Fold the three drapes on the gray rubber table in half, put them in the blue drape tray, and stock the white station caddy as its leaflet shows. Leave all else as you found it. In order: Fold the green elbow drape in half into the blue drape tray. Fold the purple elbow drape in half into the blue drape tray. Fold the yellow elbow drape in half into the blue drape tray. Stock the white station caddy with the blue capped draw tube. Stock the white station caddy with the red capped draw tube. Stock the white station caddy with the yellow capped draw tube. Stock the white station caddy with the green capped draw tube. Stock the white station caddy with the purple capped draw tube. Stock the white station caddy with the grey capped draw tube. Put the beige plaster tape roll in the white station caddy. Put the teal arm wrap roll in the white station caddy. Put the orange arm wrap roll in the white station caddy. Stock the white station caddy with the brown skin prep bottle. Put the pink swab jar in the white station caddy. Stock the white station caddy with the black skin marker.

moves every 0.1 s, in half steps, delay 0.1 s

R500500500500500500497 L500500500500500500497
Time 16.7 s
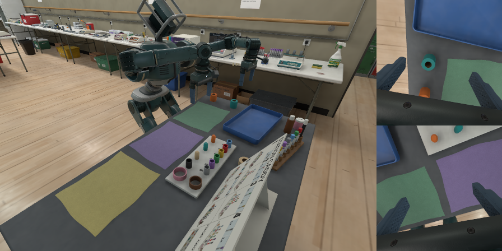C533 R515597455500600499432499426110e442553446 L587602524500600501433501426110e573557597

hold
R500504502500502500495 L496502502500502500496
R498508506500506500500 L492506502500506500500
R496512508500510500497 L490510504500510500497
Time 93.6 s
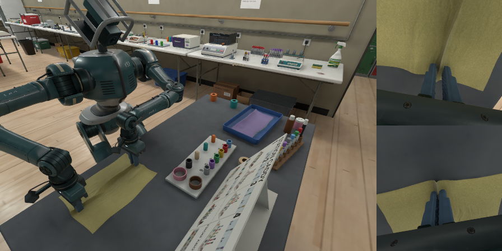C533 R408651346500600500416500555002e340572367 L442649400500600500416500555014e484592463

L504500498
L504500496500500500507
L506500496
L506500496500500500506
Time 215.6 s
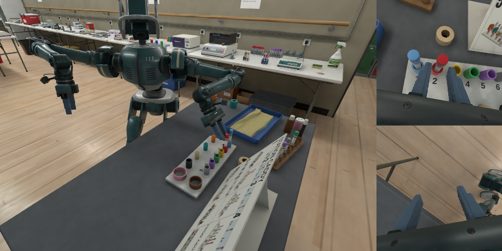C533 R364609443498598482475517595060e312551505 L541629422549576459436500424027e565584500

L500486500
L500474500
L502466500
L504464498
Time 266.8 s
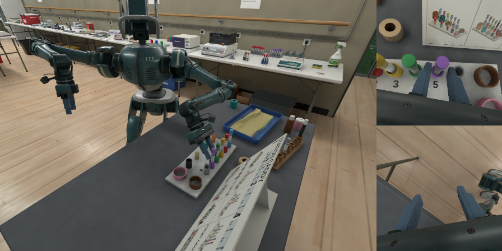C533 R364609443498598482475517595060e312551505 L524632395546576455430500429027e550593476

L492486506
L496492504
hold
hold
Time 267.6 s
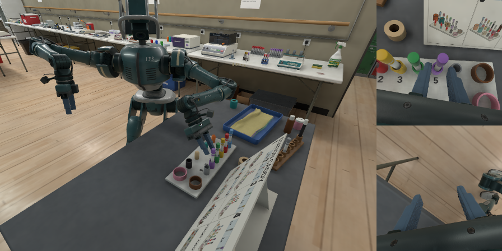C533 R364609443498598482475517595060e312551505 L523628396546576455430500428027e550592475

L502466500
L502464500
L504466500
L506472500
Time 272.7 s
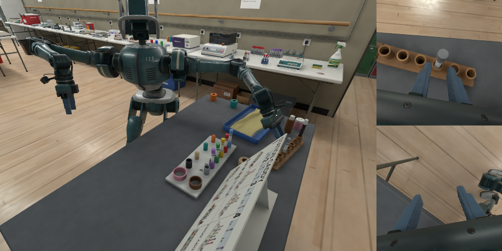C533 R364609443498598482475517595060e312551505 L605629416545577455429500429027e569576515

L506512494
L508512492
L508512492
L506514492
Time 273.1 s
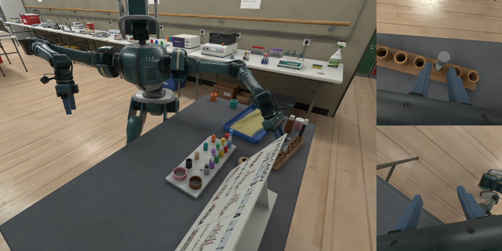C533 R364609443498598482475517595060e312551505 L607632414545577455429500429027e569578513

L508514492
L508512492
L506512492
L506510494
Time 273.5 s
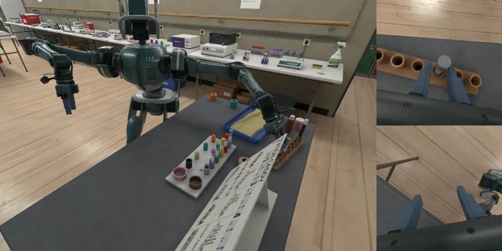C533 R364609443498598482475517595060e312551505 L609635413545577455430500429027e568579510

L506508496
L504506496
L502504498
L500502498
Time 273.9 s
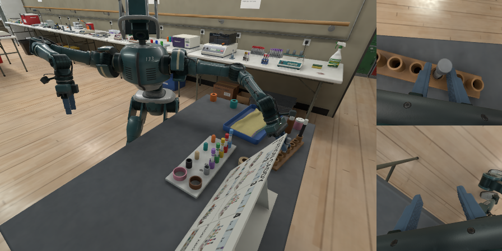C533 R364609443498598482475517595060e312551505 L610637411545577455429500429027e568581508

hold
L500500500
hold
L500500500500500500497
L500500500
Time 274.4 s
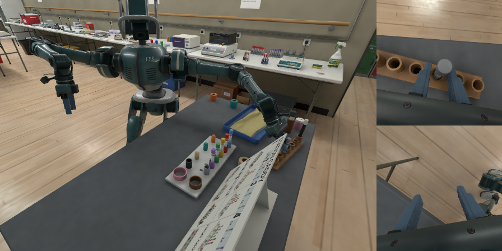C533 R364609443498598482475517595060e312551505 L610637411545577455429500429027e568581508

hold
L500500500500500500497
hold
L500500500500500500497
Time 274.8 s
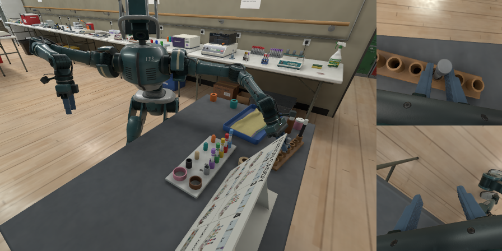C533 R364609443498598482475517595060e312551505 L610637411545577455429500429021e568581508

hold
L500500500500500500497
hold
L500500500500500500497
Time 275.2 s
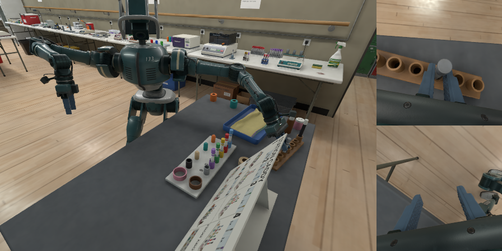C533 R364609443498598482475517595060e312551505 L610637411545577455429500429015e568581508

hold
L500500500500500500497
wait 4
L500498500
L500494500
L500490500
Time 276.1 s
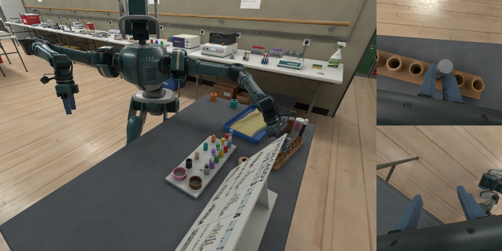C533 R364609443498598482475517595060e312551505 L610637411545577455429500429012e568581508

L500486500
L500482500
L500480500
L500478500
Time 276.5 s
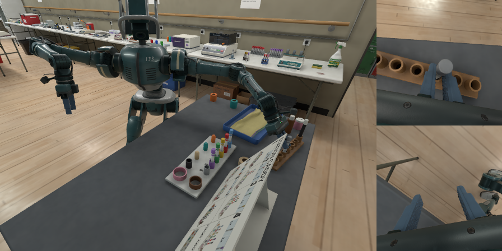C533 R364609443498598482475517595060e312551505 L610634411545577455429500429012e568580509

L500478500
L500478500
L500478502
L496478504
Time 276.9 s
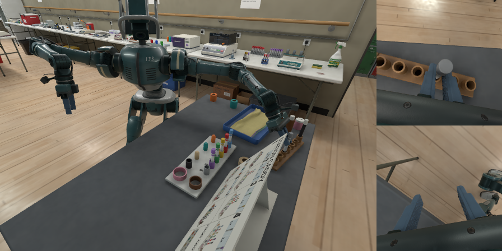C533 R364609443498598482475517595060e312551505 L610629411545577455429500429012e568579509

L490476508
L482474513
L475474517
L473478519
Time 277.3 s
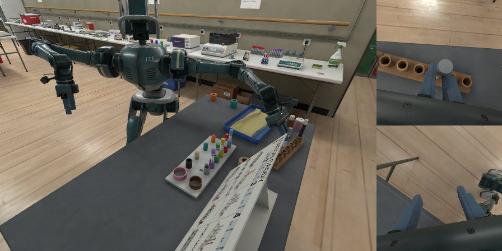C533 R364609443498598482475517595060e312551505 L608624413545577455429500429012e569577512

L473484517
L474490511
L474496505
L468498497
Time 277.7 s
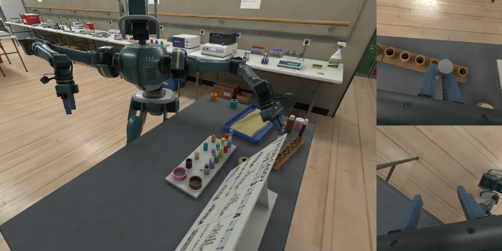C533 R364609443498598482475517595060e312551505 L602620417546577455429500429012e569575517

L460498491
L452498483500502500500
L451498477
L447498470
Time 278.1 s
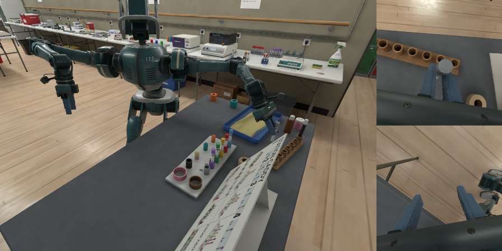C533 R364609443498598482475517595060e312551505 L595619416546577455429500429012e569575516

L441498466
L439500464
L437500460e489514454
L433498456e487510450
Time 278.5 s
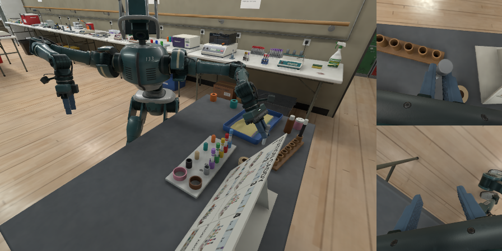C533 R364609443498598482475517595060e312551505 L581619408545577455429500430012e568580508

L433498456500502500500e482516445
L433500456e478520441
L433502456e476518445
L433498456e472514443
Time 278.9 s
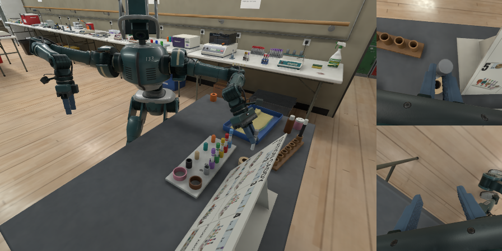C533 R364609443498598482475517595060e312551505 L566618399545577454428501430012e564583496

L435498456e470510445
L437500458
L439500462
L443500466
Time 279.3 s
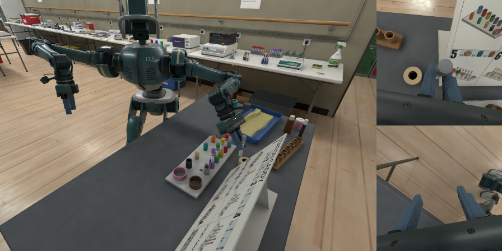C533 R364609443498598482475517595060e312551505 L551618389545577454428500430012e557585483

L447500470
L451500475500502500500
L457500481
L464500487
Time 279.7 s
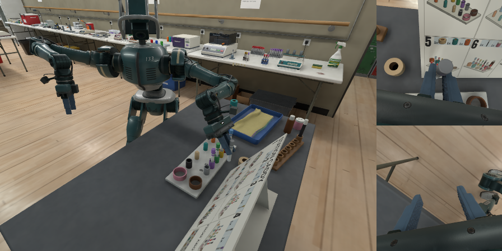C533 R364609443498598482475517595060e312551505 L539618382545577454428501431012e549587474

L468500493
L472502499
L474504503
L476508505
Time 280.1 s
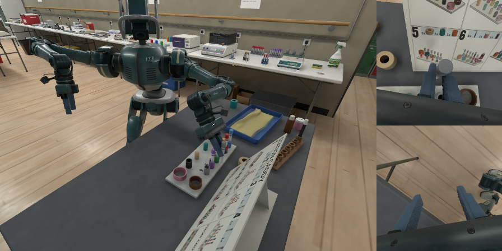C533 R364609443498598482475517595060e312551505 L532618381545577454428500431012e546588470

L474512505
L474516507
L476518509
L480516507
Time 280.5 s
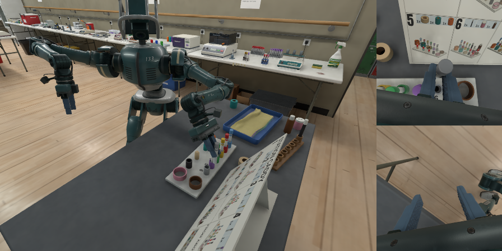C533 R364609443498598482475517595060e312551505 L526621382545576454428500431012e544589469

L480516507
L482514507
L486514506
L490510504
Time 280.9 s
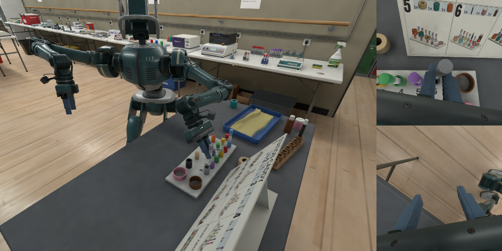C533 R364609443498598482475517595060e312551505 L522624384545576454428500431012e543591469

L494506502
hold
hold
L500500500
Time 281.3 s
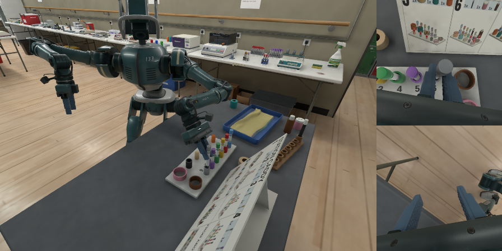C533 R364609443498598482475517595060e312551505 L520626384545577454428500431012e543592468

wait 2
L500502500
L498504500
L498506500e502494500
L500508500
L500510500
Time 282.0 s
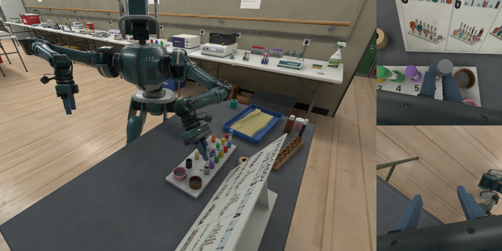C533 R364609443498598482475516595060e312551505 L520627384545576454428500431012e543592468

L500512500
L500514500
L500516500
L500518500
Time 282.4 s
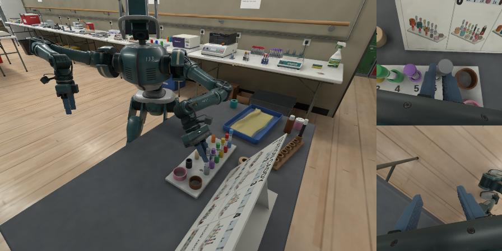C533 R364609443498598482475517595060e312551505 L520629384545577454428500431012e543592468

L500516500
L500514502
L500514500
L500512500
